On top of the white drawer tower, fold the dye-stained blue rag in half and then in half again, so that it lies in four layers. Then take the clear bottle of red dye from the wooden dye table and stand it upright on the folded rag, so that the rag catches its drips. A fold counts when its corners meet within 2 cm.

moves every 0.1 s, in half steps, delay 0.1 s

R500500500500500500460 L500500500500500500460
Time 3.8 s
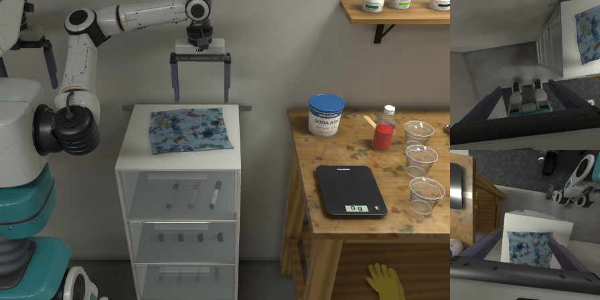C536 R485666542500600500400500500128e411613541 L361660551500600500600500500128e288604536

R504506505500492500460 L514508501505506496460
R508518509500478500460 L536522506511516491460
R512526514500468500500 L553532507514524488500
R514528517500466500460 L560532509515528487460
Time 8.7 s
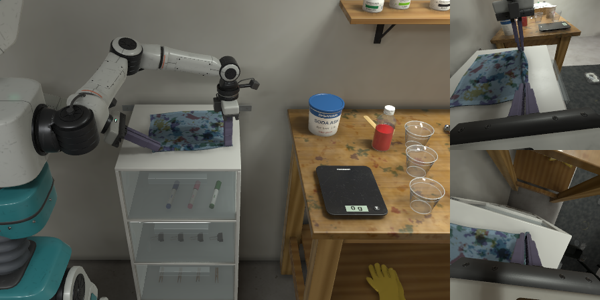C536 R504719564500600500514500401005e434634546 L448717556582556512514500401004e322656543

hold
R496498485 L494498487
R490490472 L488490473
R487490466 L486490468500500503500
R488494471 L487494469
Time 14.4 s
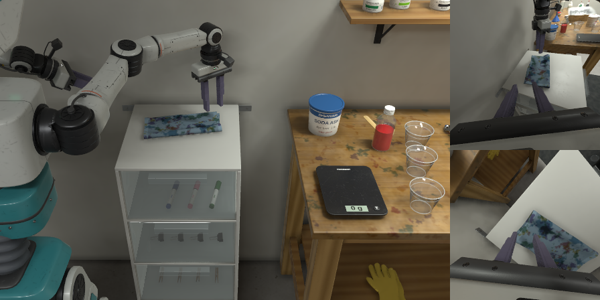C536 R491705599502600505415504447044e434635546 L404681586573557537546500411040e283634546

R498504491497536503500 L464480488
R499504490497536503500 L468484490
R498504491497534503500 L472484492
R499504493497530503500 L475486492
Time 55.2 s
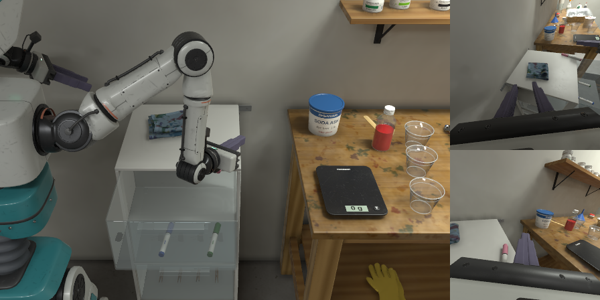C536 R514697540551522583585500448000e483609493 L393675582573557537546500411040e270630542

R440538467506478498500
R442538468506478498500
R452540475505482496500
R469546485503486497500
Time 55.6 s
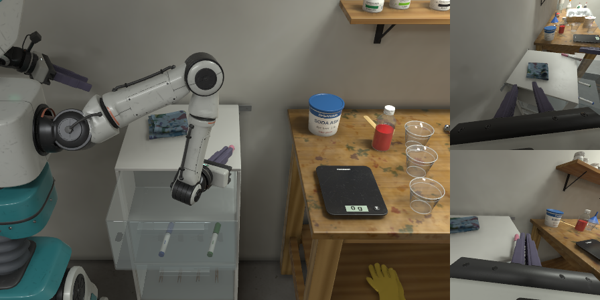C536 R503705533538517591592501461014e490621489 L393675582573557537545500411040e270630542

R485546494
R494542500
R500532503
R501524502
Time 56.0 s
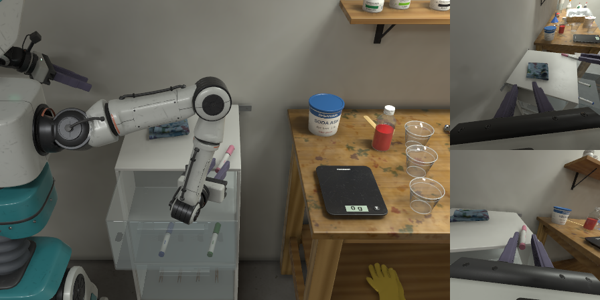C536 R498714531533515593594500467034e494632483 L393675582573557537545500411040e270630542

R501514502
R500504500
hold
hold
R500500500500500500466
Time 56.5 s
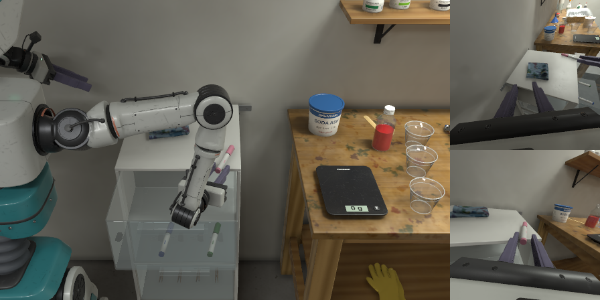C536 R498717532533515593594500467034e494635481 L393675582573557537546500411040e270630542

hold
hold
hold
hold
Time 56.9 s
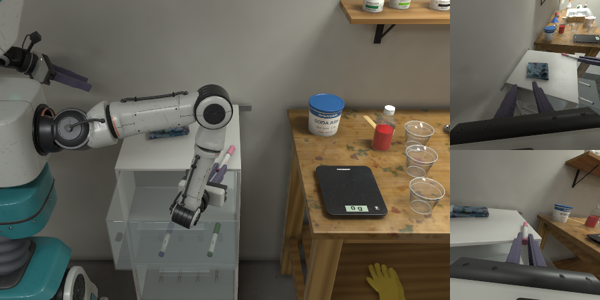C536 R498717532533515593594500467016e494635481 L393675582573557537546500411040e270630542

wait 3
R498484504
R498468510
R500456521
R500450531
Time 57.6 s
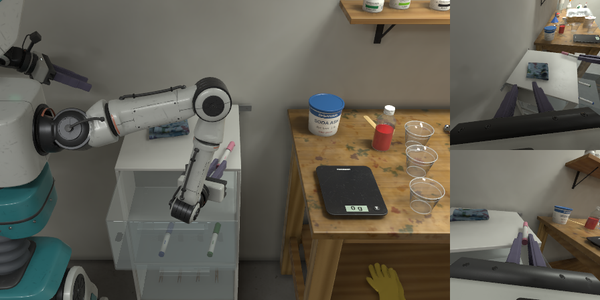C536 R498713533533516593594500467016e494632483 L393675582573557537546500411040e270630542

R501454536
R502464533
R501480520
R501492507
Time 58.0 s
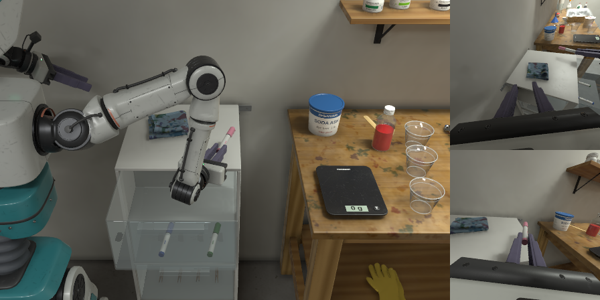C536 R498704540533516593594500467016e489620490 L393675582573557537546500411040e270630542

hold
hold
R531488508498508501500
R562474518498516501500
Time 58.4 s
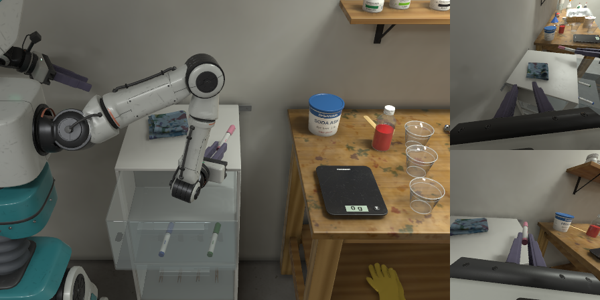C536 R501703541535516592594500465016e489619490 L393675582573557537546500411040e270630542

R582462525497522503500
R593458526497528503500
R596458526497530503500
R596458526497528503500e463450521
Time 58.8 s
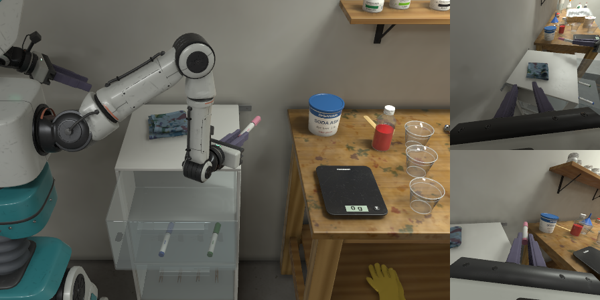C536 R518695546548518586587501451016e484609493 L393675582573557537546500411040e270630542

R596458526495528504500e457456533
R596458526497528503500e464464528
R596462526497528503500
R597466525497526503500
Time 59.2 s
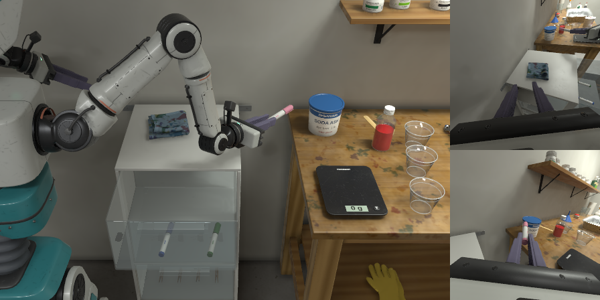C536 R539686552564521573575502434016e476600498 L393675582573557537546500411040e270629542

R599470527497526503500
R599472527497526503500
R599476527495526504500
R599478527495526504500e497522534
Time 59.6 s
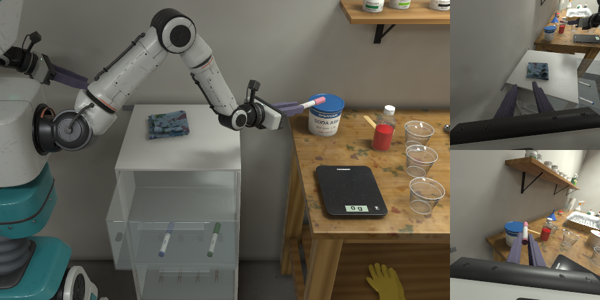C536 R560679558577524559561502421016e472599502 L393675582573557537546500411040e270630542

R600480525496524501500e501534538
R600482525496524501500e502548548
R596484524497524503500
R586484521497522503500
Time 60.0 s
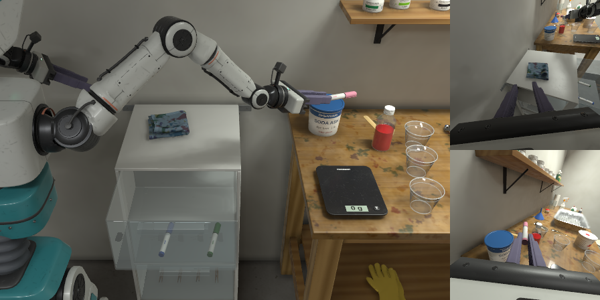C536 R582675564586528543545501411016e472605511 L393675582573557537546500411040e270630542

R570486517497518500500
R551490514497512500500
R529496510
R511500501499502498500
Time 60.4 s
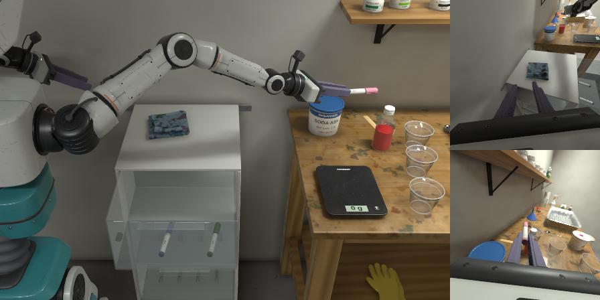C536 R595672568590530533535500406016e471619521 L393675582573557537546500411040e270630542

R502500496
hold
hold
R500506500e502506499 L500506500e500506500
R500518500e502518499 L500518500e500518500
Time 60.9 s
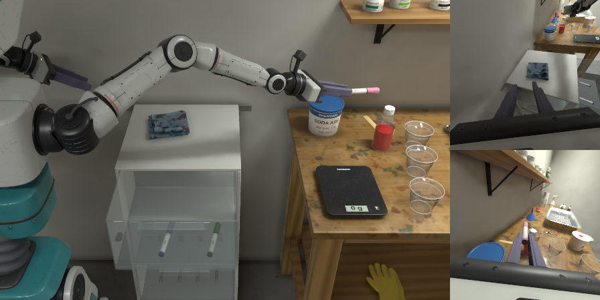C536 R596672568590529532534500406016e471622522 L393675582573557537546500411040e270630542

R502530499e500530500 L500530500e500530500
R502540499e500538500 L500540500e500538500
R500548500e501544502 L500548500e500546500
R500548500e501544502 L500548500e500546500
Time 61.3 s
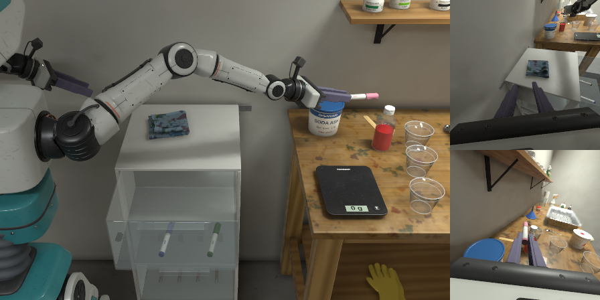C536 R596678568590529532534500406016e471627522 L393681582573557537546500411040e270635542

R500542500e500540500 L500542500e500540500
R500538500e500538500 L500540500e500538500
R500536500e500536500 L500536500e500538500
R500536500e500536500 L500534500e500536500
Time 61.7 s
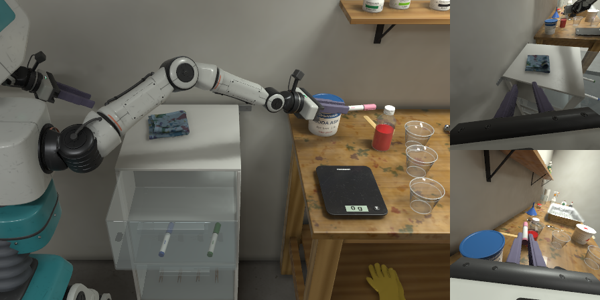C536 R596688568590529532534500406016e471637522 L393691582573557537546500411040e270645542

R500536500e500536500 L500534500e500534500
R500534500e500534500 L500534500e500534500
R500532500e500534500 L500534500e500534500
R500534500e499534498 L500534500e500536500
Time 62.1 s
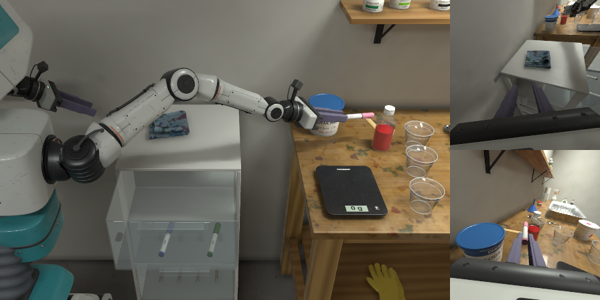C536 R596696568590529532534500406016e471644522 L393699582573557537546500411040e270653542

R500536500e500536500 L500536500e500536500
R500534500e500534500 L500534500e500534500
R500534500e500534500 L500534500e500534500
R500532500e500534500 L500534500e500534500
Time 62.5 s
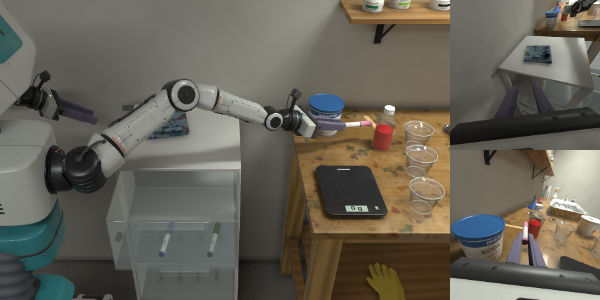C536 R596704568590529532534500406016e471652522 L393706582573557537546500411040e270660542

R500536500e500536500 L500536500e500536500
R498536501e500536500 L500536500e500536500
R500532500e499534498 L500532500e500534500
R500522500e497528497 L500524500e500528497
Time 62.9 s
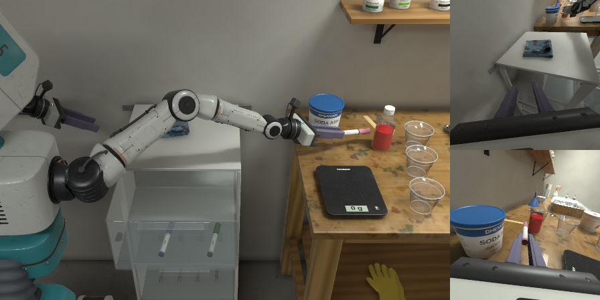C536 R596711568590529532534500406016e471660522 L393714582573557537546500411040e270668542

R500510500 Le502516499
L500502500
hold
hold
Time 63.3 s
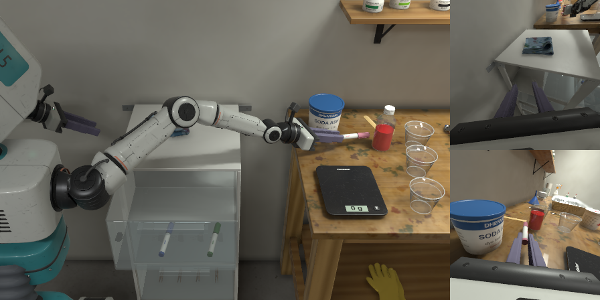C536 R596714568590529532534500406016e471664522 L393717582573557537546500411040e270672542

hold
R519504507
R539506515
R544508515500498500500
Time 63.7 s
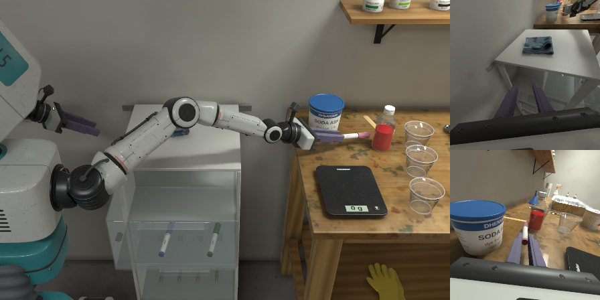C536 R597714569590529532534500406016e472666522 L393717582573557537546500411040e270672542

R540502513
R535498510
R523504512
R507504505
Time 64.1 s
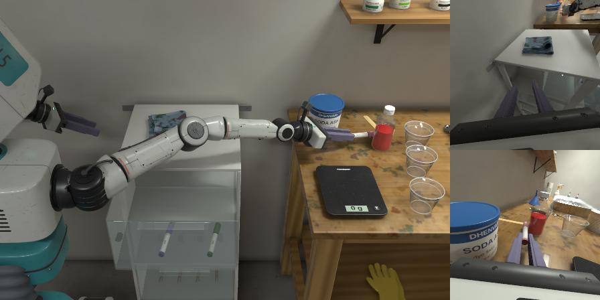C536 R606715571590530533534500406016e478682519 L393717582573557537546500411040e270672542

R495502494500502500500
R490500485500508500500
R490500479500510500500
R488500476500512500500
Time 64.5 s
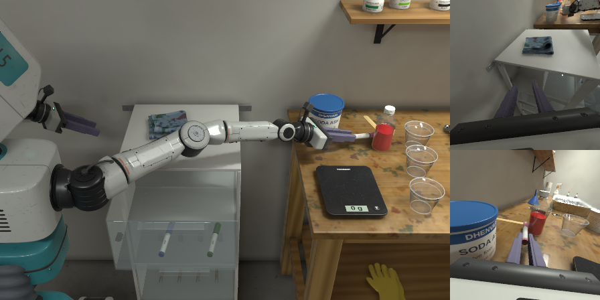C536 R606716571590529531532500405016e478684520 L393717582573557537546500411040e270672542

R484500475500516500500
R483498480499514498500
R487498482499512498500
hold
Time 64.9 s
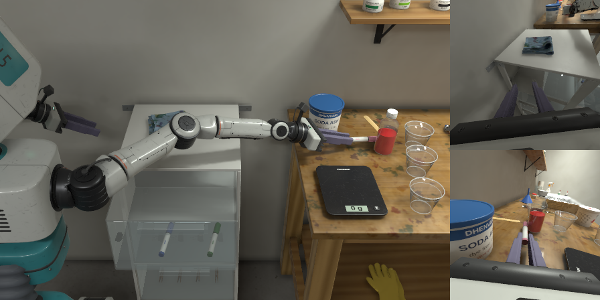C536 R603716566593529522523500403016e470682528 L393717582573557537546500411040e270672542

hold
R499500498
hold
hold
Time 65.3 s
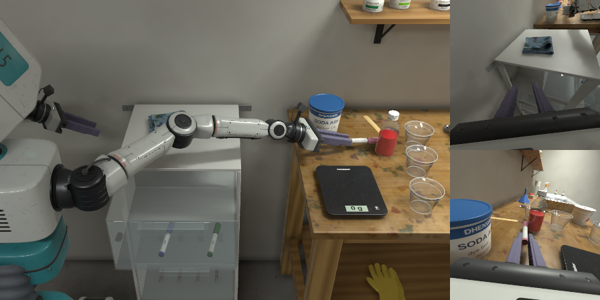C536 R603716565594529520521500402016e469682528 L393717582573557537546500411040e270672542

R516500507500498500500
R533498514500496500500
R536498514502496499500
R523500512502496499500
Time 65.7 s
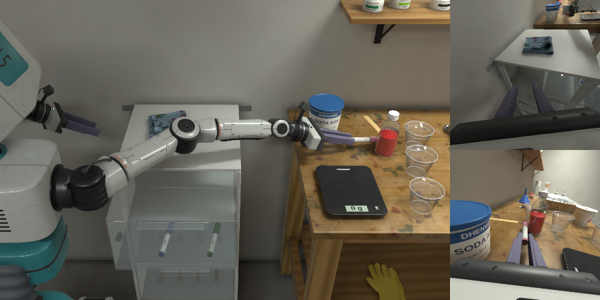C536 R607715566593529521522499402016e477689521 L393717582573557537546500411040e270672542

R509504508
R501504502
R499500496500502500500
R495498491500506500500
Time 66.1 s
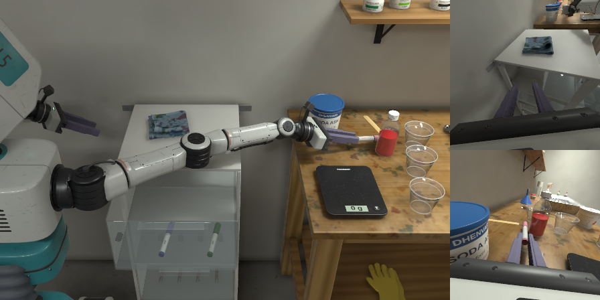C536 R609716567593529522523500403016e480691517 L393717582573557537546500411040e270672542

R494500484500510500500
R491500484500512500500
R489500475498518501500
R487500472500522500500
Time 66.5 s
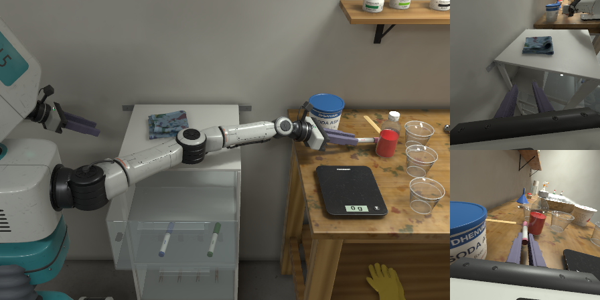C536 R608716565594529517518500402016e477691521 L393717582573557537546500411040e270672542

R486500475500522500500
R489500481500518500500
R492500488500510500500
hold
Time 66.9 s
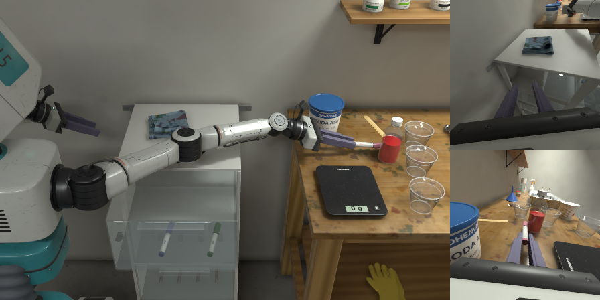C536 R605716560596529503503500400016e474692524 L393717582573557537546500411040e270672542

hold
hold
R514500504500498497500
R522502505499494496500
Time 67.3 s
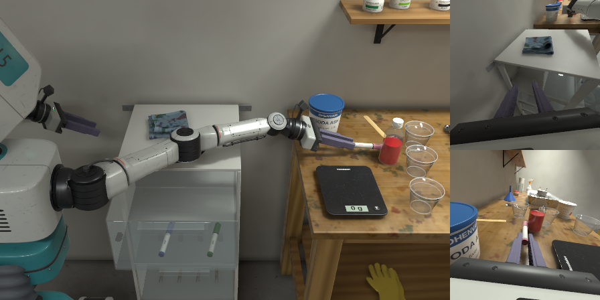C536 R605716560596529502502500400016e473693525 L393717582573557537546500411040e270672542

R517506501
hold
R497500497500502500500
R497500490500504500500
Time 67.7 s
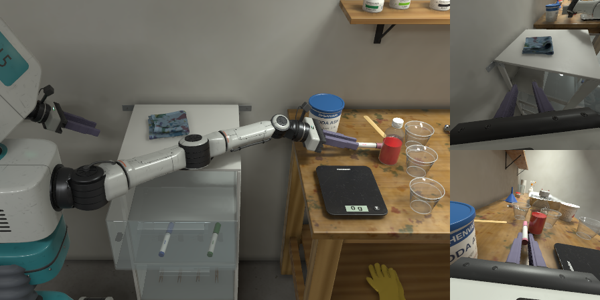C536 R608716560596527504504500400016e480693516 L393717582573557537546500411040e270672542

R492500488500508500500
R490500482500512500500
R489500481500516500500
R490500485500516500500
